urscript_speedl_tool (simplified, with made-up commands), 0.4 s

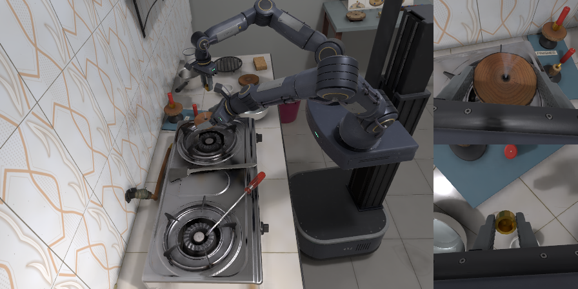R -129 791 1235, 1 100 0, -72 0 69, 29. L -117 718 901, -75 57 32, 39 0 92, 92. Base. Camera 932, -8 69 72, 99 11 0

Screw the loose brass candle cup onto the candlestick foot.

right: speedl(in_tool([-0.014, 0.034, 0.000, -0.01, -0.01, -0.65]), a=5)
right: rq_move(255)
left: speedl(in_tool([0.000, 0.072, 0.007, 0.14, 0.01, -0.09]), a=5)
left: rq_move(64)
set_base([0.000, 0.000, 0.000])
